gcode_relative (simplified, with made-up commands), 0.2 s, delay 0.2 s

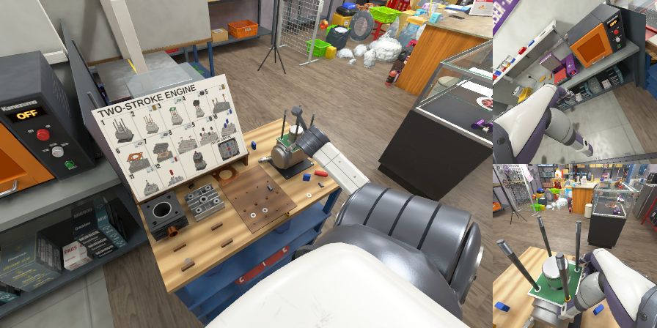R 412 -635 132, 57 -12 -81, -21 -98 0, 71, tips 15 -12 123, 15 103 125, 6 44 74, -10 40 66, -21 39 60. L 394 467 515, 0 0 -100, -100 0 0, 96, tips 15 12 123, 21 -106 124, 4 -106 125, -13 -107 122, -28 -104 102. Base. Head -44 47. Camera 107 -55 685, 49 -48 -73, -70 -72 0

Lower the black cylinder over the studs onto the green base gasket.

T1 G91 G1 X-5.8 Y1.4 Z6.2 A0.0 B0.0 C0.0 S71.3
